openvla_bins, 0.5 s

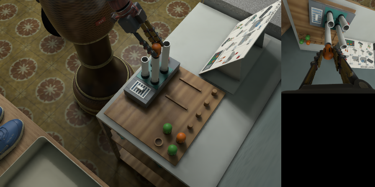R 53 -176 950, 55 57 61, 37 -82 43, 37. Camera 1067, -3 -47 -88

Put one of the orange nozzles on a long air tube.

127 134 138 130 127 128 53
